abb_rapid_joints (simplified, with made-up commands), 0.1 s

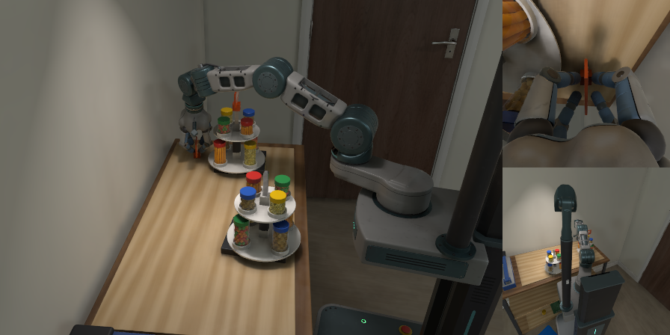R joints 23 -16 57 53 25 60 -5, 743 -217 62, 9 -22 -97, 90 -40 18, 34, tips 0 -26 158, 26 0 158, 0 27 157, -26 0 158. Torso joints 579. Base. Camera 200 1084 806, 22 -83 -51, -96 -26 2
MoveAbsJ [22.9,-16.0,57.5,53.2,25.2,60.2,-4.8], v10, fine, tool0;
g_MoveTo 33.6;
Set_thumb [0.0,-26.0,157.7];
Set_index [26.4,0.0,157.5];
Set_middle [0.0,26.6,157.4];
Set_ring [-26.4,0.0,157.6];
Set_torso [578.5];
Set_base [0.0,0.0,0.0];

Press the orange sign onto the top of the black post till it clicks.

g_MoveTo 23.6;
Set_thumb [0.0,-20.0,157.7];
Set_index [21.5,0.0,157.0];
Set_middle [0.0,22.0,157.0];
Set_ring [-21.8,0.0,157.2];
Set_base [0.1,0.0,0.0];
